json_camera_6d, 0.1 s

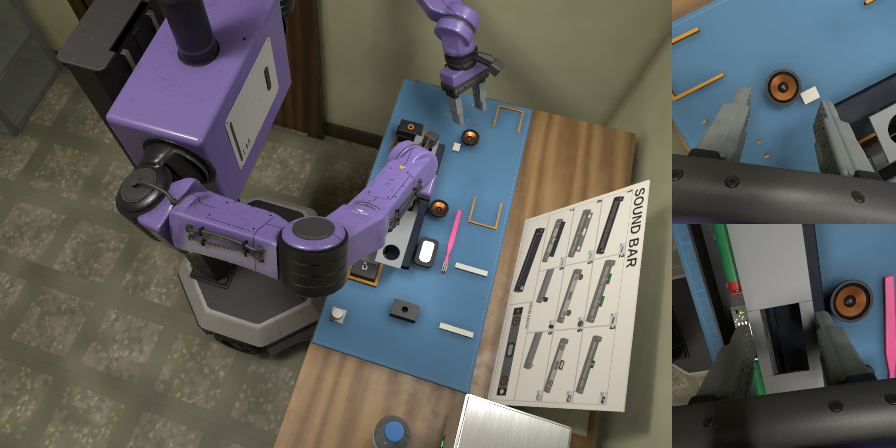R 159 -66 1222, 11 18 98, 95 28 -16, 54. L 304 -257 1287, 27 71 65, -82 53 -23, 56. Base. Camera 1160, -2 -43 -90
{"right": {"position": [0.159, -0.066, 1.222], "rotation": [0.301, -0.943, 0.142, 0.947, 0.278, -0.161], "gripper": 0.054}, "left": {"position": [0.304, -0.257, 1.287], "rotation": [0.507, 0.471, -0.722, -0.818, 0.527, -0.230], "gripper": 0.056}, "base": [0.000, 0.000, 0.000]}

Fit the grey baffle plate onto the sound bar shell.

{"right": {"position": [0.157, -0.069, 1.224], "rotation": [0.300, -0.944, 0.139, 0.947, 0.277, -0.160], "gripper": 0.044}, "left": {"position": [0.304, -0.257, 1.287], "rotation": [0.507, 0.471, -0.722, -0.818, 0.527, -0.230], "gripper": 0.056}, "base": [0.000, 0.000, 0.000]}
